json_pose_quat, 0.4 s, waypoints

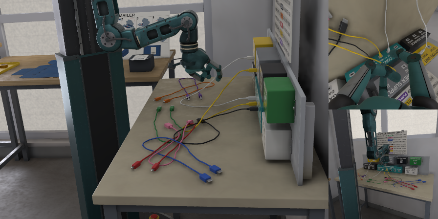R 237 311 145, -11 64 -76, -11 75 65, 37, tips 0 29 106, 22 13 152, -22 13 152. Base. Camera 1424 -544 554, -83 46 -33, 51 86 -7
{"arm": {"position": [0.237, 0.311, 0.145], "rotation": [0.031, 0.071, -0.936, -0.344], "gripper": 0.037, "thumb": [0.000, 0.029, 0.106], "index": [0.022, 0.013, 0.152], "middle": [-0.022, 0.013, 0.152]}, "base": [0.000, 0.000, 0.000]}

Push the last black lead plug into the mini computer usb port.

{"arm": {"position": [0.244, 0.284, 0.125], "rotation": [0.104, 0.283, -0.896, -0.327], "thumb": [0.000, 0.029, 0.107], "middle": [-0.023, 0.013, 0.152]}, "base": [0.001, 0.000, 0.000]}
